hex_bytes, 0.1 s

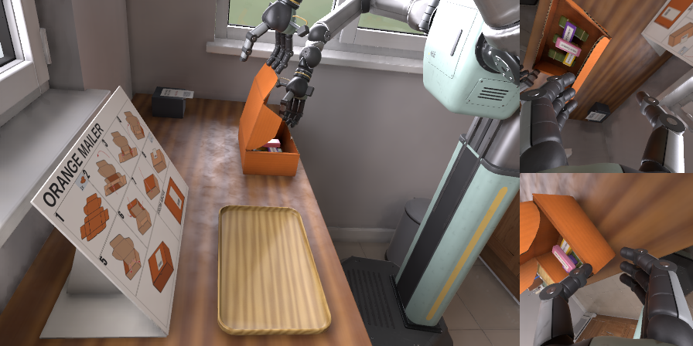R 145 464 1140, -28 84 -48, 47 55 69, 41, tips 0 -31 145, 23 28 147, 0 28 147, -23 28 146. L 31 227 943, -32 95 -2, -76 -26 -60, 92, tips 0 55 146, 23 -53 147, 0 -54 145, -23 -54 147. Base. Camera 1336, 6 52 85, 99 -12 0

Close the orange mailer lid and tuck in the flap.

805801803800800800CA48008117F980080080080080080080080080081B7D382A7B67CC7D5458800800800800800800800800800800800800800800800
